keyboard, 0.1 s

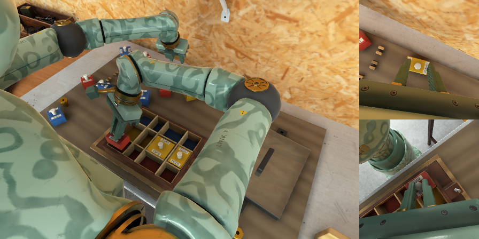R -184 525 378, -36 90 -24, -56 0 83, 15. L -10 546 758, 16 90 41, 93 0 -36, 36. Base. Camera 639, 0 78 63, 100 0 0

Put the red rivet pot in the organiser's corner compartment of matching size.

R> f6 x6
